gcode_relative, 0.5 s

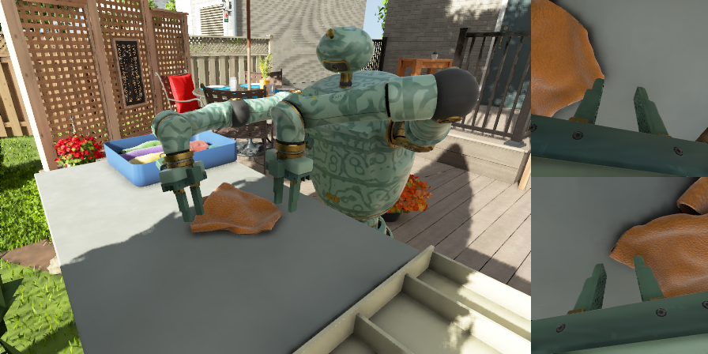R 699 -4 852, -3 30 -95, -90 -41 -10, 37. L 530 143 889, 4 0 -100, -1 100 0, 40. Base. Camera 975 619 1232, -58 -72 -39, -78 62 1

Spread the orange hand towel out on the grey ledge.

T1 G91 G1 X4.1 Y9.1 Z-21.5 A2.3 B-0.5 C0.0 S36.5
